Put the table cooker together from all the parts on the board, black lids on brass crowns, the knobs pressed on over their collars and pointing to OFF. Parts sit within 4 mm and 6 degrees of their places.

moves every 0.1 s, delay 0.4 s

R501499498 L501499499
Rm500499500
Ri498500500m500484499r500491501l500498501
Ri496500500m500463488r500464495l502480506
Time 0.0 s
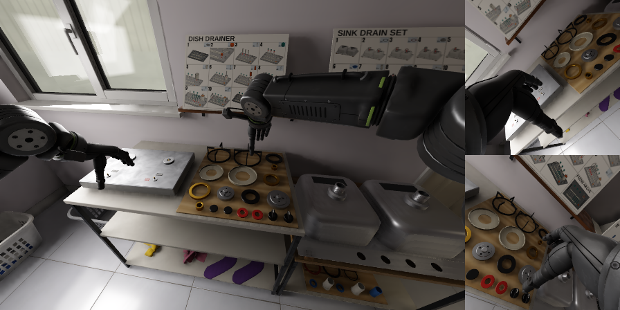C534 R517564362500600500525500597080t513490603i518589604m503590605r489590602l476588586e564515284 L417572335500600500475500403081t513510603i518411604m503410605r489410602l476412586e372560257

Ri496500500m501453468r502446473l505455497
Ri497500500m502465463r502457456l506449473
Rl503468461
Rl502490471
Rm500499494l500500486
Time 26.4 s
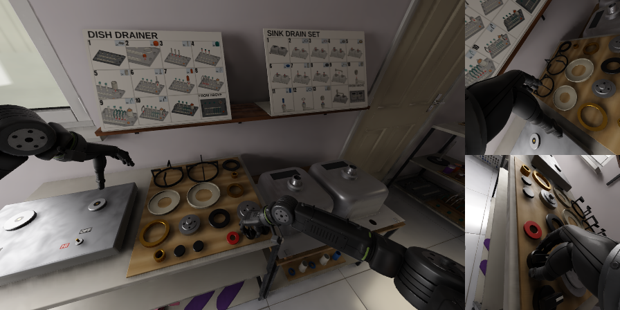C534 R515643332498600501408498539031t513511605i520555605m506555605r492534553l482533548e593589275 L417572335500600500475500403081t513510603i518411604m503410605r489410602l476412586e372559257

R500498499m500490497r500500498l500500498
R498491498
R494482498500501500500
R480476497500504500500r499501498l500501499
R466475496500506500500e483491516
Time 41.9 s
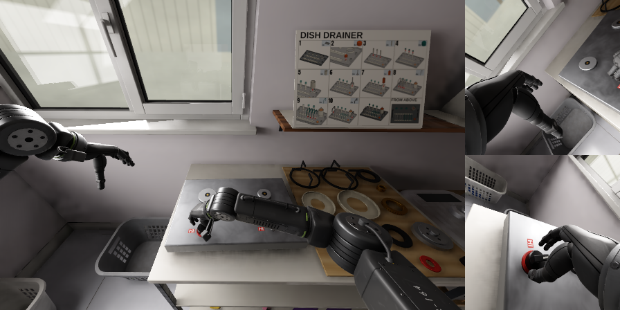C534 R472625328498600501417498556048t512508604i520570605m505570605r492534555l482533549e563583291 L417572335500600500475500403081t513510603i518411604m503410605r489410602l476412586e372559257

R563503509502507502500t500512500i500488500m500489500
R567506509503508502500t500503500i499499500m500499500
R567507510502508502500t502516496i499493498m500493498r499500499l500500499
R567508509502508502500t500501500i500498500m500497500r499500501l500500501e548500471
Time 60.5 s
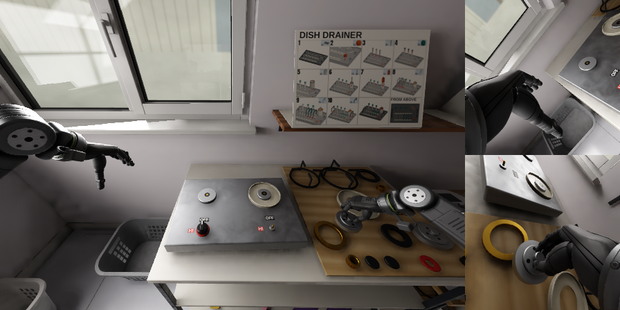C534 R605627337500600502431499572014t512526604i520552605m505553605r492535548l482535543e619574248 L417571335500600500475500403081t513510603i518411604m503410605r489410602l476412586e371559257

R440487525501499500500
R440487524
R440487524
R440487524
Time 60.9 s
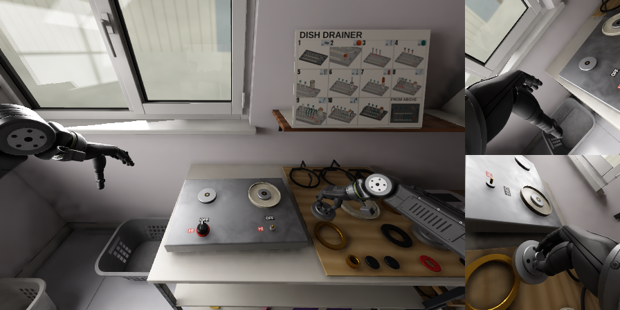C534 R582622347499600501430499572014t512526604i520552605m505553605r491536547l482535543e613573260 L417571335500600500475500403081t513510603i518411604m503410605r489410602l476412586e371559257

R440488524500499500500e464494536
R441488524e461493535
R443488523e459494532
R452494519e463496526
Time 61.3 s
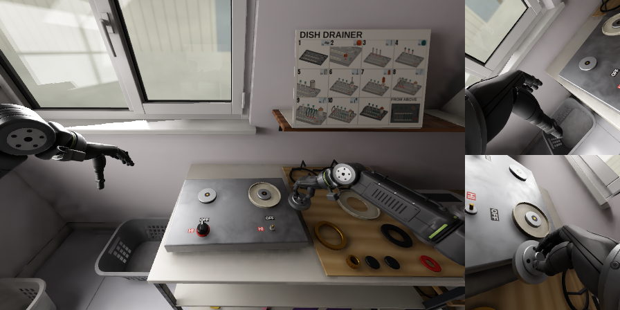C534 R561618356499600501430499571014t512526604i520552605m505553605r491536547l482535543e604572272 L417571335500600500475500403081t513510603i518411604m503410605r489410602l476412586e372559257

R467504513
R482510506
hold
R499503499t501520492
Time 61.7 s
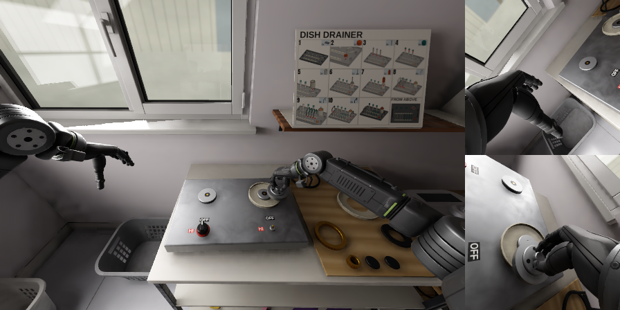C534 R541615364499600501429499570014t512526604i520552605m505553605r491536547l482535543e591570284 L417571335500600500475500403081t513510603i518411604m503410605r489410602l476412586e372559257

R501500499
hold
hold
R501506499500500501500
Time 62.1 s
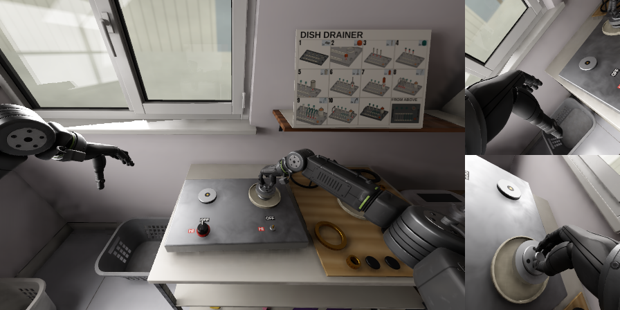C534 R534617367499600501429499570014t512526604i520552605m505553605r491536547l482535543e587571286 L417572335500600500475500403081t513510603i518411604m503410605r489410602l476412586e372559257

R501512499
R501515499
R501512499
R501510498
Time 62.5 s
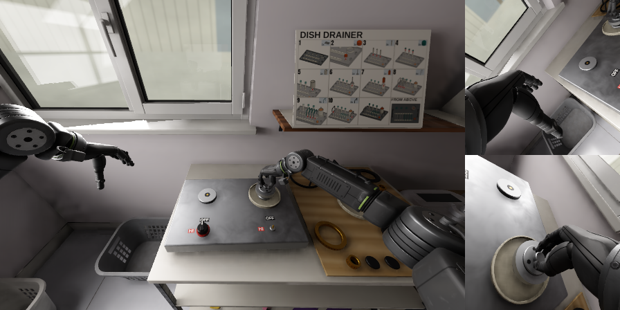C534 R534617367499600501429499570014t511526604i520552605m505554605r491536547l482535543e587572286 L417572335500600500475500403081t513510603i518411604m503410605r489410602l476412586e372559257

R501509498t502515495i499492497m500492497
Rt501505499i500497499m500497499
Rt500499500i500501500m500501500
Rt500499500i499502500m500501500
